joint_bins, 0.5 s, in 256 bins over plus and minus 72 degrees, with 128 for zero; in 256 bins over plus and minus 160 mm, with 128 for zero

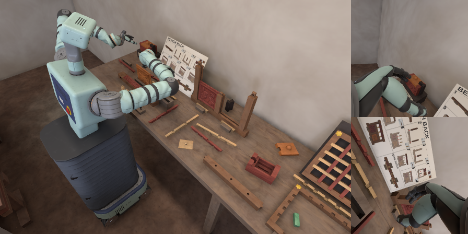R joints 88 29 -67 95 95 -142 118, 546 -60 200, 1 -47 -88, 100 1 0, 38, tips 13 14 104, 20 64 105, 6 64 105. L joints 124 88 -125 129 52 -85 -152, 561 337 302, 84 -23 -50, -26 -96 0, 70, tips 13 2 104, 20 -80 105, 6 -80 105. Torso joints 215. Base. Camera -150 -920 1001, 46 52 -72, 75 -66 0

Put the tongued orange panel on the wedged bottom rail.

128 128 128 128 128 128 128 120 128 128 128 128 128 128 128 128 128 128 127 128 128 128 128 128 220 128 128 128 128 128 128 128 128 128 128 115 244 128
